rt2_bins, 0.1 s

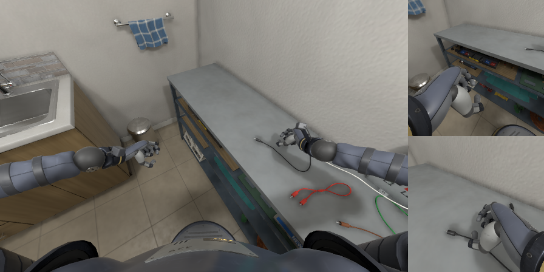R 514 -377 63, 37 44 -82, 77 -64 0, 14, tips 17 27 106, 18 67 108, 6 44 74, -10 40 66, -22 39 59. L 412 182 90, -10 -57 -82, -98 18 0, 13, tips 17 -27 107, 17 -67 107, 7 -44 74, -10 -40 66, -22 -39 60. Base. Head -2 52. Camera 126 -2 596, 62 -2 -79, -3 -100 0

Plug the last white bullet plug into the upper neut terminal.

0 124 110 130 128 128 119 217 128 128 128 128 128 128 128 128 128 128 128 128 128 128 128 128 128 128 128 128 128 219 128 128 128 128 128 128 128 128 128 128 128 128 128 128 128 128 128 128 128 128
